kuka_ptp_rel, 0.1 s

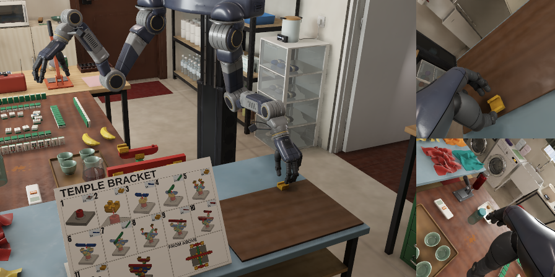R joints 11 45 4 104 7 -113 -11, 521 -281 319, 0 0 -100, 100 0 0, 96, tips 15 -12 123, 21 106 124, 4 106 125, -13 107 122, -28 104 102. L joints 2 -21 67 106 16 -60 6, 151 555 58, 0 0 -100, -34 -94 0, 39, tips 15 -20 124, 24 -74 125, 6 -74 126, -10 -40 66, -21 -39 60. Torso joints 686. Base. Camera 1340 1281 837, -67 -61 -42, -68 73 1

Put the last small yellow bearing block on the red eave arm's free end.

L: PTP_REL {A1 0.39, A2 -0.14, A3 -0.72, A4 -0.65, A5 -0.10, A6 0.90, A7 0.15}
L: GRIP(38.7)
